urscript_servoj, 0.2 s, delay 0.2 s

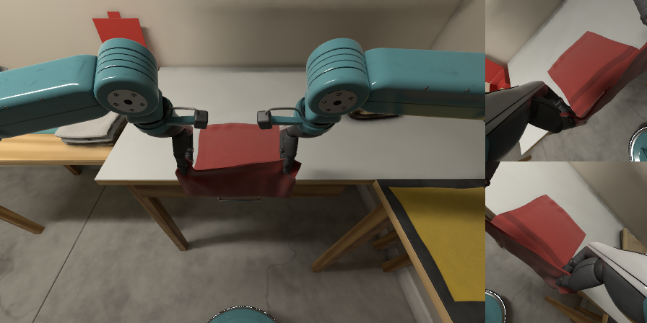R joints 106 35 -90 119 77 -89 85, 439 -99 956, -32 0 -95, 95 0 -32, 0, tips 17 41 125, 22 52 126, 6 50 126. L joints 97 39 -79 121 74 -96 80, 440 126 956, -32 0 -95, -95 0 32, 0, tips 13 -38 125, 22 -48 125, 3 -48 126. Torso joints 244. Base. Head 0 50. Camera 171 0 1294, 64 0 -77, 0 -100 0
servoj([1.8550, 0.6033, -1.5696, 2.0811, 1.3526, -1.5529, 1.4784]) # right
rq_move(255) # right
set_thumb([0.017, 0.041, 0.125]) # right
set_index([0.022, 0.052, 0.126]) # right
set_middle([0.006, 0.050, 0.126]) # right
servoj([1.6928, 0.6827, -1.3866, 2.1143, 1.2890, -1.6717, 1.3893]) # left
rq_move(255) # left
set_thumb([0.013, -0.038, 0.125]) # left
set_index([0.022, -0.048, 0.125]) # left
set_middle([0.003, -0.048, 0.126]) # left
set_torso([0.244])
set_base([0.000, 0.000, 0.0000])
set_head([0.0005, 0.8726])

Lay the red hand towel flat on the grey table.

servoj([1.8134, 0.5694, -1.5788, 1.9101, 1.3531, -1.5138, 1.3466]) # right
rq_move(254) # right
set_thumb([0.020, 0.079, 0.105]) # right
set_index([0.018, 0.025, 0.112]) # right
set_middle([0.005, 0.038, 0.119]) # right
servoj([1.6662, 0.6411, -1.4002, 1.9470, 1.2740, -1.6285, 1.2699]) # left
set_thumb([0.020, -0.075, 0.106]) # left
set_index([0.018, -0.025, 0.112]) # left
set_middle([0.006, -0.035, 0.118]) # left
set_head([0.0006, 0.8712])
